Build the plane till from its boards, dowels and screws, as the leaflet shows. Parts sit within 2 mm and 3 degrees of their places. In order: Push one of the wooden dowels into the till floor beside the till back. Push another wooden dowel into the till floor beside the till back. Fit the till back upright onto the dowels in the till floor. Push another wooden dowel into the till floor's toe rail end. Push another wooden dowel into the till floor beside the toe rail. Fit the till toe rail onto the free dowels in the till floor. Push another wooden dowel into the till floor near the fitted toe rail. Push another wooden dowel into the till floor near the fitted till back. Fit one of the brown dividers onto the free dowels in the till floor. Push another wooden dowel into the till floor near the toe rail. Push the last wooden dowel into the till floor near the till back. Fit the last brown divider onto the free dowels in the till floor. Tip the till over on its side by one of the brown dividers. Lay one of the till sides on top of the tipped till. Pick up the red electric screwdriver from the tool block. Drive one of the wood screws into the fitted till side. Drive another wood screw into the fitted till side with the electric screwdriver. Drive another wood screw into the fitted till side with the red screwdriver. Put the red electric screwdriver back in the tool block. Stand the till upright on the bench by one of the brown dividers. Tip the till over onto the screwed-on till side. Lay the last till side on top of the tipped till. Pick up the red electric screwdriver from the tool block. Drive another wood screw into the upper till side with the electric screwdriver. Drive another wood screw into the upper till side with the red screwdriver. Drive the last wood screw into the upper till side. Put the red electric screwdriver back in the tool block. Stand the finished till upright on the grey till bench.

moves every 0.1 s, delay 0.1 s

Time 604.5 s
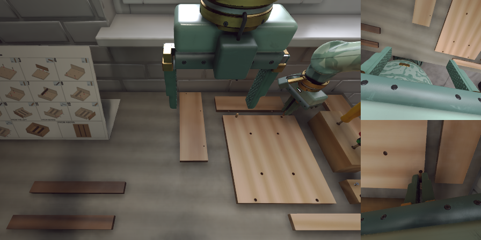C555 R597619343500600501475499597006e614521287 L514550294500600499600500500110e441493295 E500555

R499508500500500500500
R500508499e501508501
R500508500
R500509500
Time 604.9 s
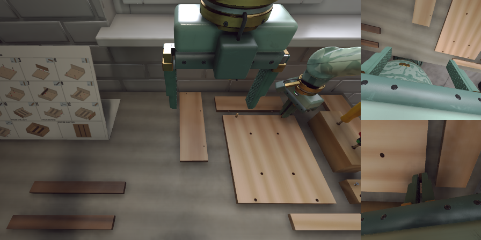C555 R597622344500600501475499597006e613523288 L514550294500600499600500500110e441493295 E500555

R500511500
R500512500
R501512500
R501512500
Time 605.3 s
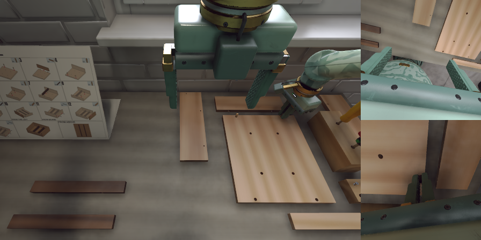C554 R598624344500600501475499597007e613525289 L514550294500600500600500500110e442493296 E500555

hold
hold
hold
hold
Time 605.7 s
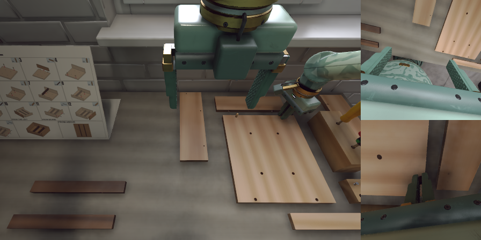C555 R598625344500600501475499597006e613526289 L514550294500600499600500500110e442493296 E500555

R501505500
R501501500500500500514
R500496500
R500490499
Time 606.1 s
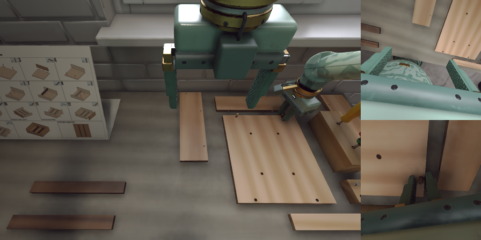C555 R598625343500600501475499597020e613525289 L514550294500600499600500500110e441493295 E500555

R503482496
R507475493
R514471485
R520468476
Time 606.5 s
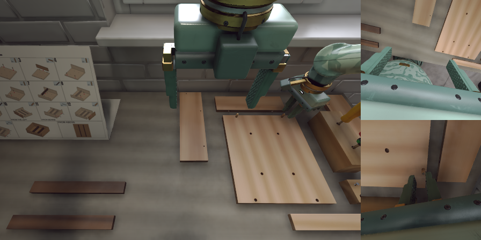C555 R599617341500600501475499597020e615521286 L514550294500600499600500500110e441493295 E500555

R520465467
R515462462e528487453
R505460459499497501500
R497460457499494503500
